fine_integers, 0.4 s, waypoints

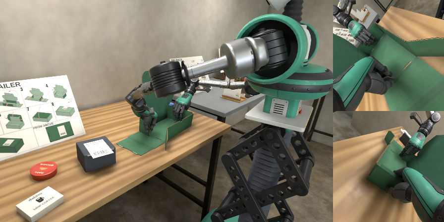R 472 -114 813, 1 8 -100, -2 100 8, 8, tips 17 55 121, 22 78 125, 4 79 125, -12 79 121, -27 79 109. L 500 161 815, 16 -1 -99, 15 99 2, 0, tips 15 -40 124, 23 -51 126, 5 -51 123, -10 -44 56, -22 -42 51. Base. Camera -142 920 1308, 54 -76 -36, -80 -60 6
47152,-11432,81289,-303,31299,1265,845,1654,5507,12135,2152,7828,12544,403,7876,12529,-1190,7863,12144,-2740,7943,10927,49952,16076,81516,2240,29681,44,0,1456,-3952,12379,2333,-5090,12583,518,-5060,12257,-975,-4360,5606,-2200,-4177,5088,0,0,0

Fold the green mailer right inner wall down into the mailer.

47505,-11621,80481,-179,31331,879,0,1566,6026,11916,2050,7414,12439,406,7664,12420,-1196,7646,12128,-2761,7885,10937,49799,16361,80389,2298,29843,103,0,2145,-8038,9889,1712,-2789,11382,493,-3537,11339,-986,-4332,5640,-2162,-4184,5081,7,-4,3
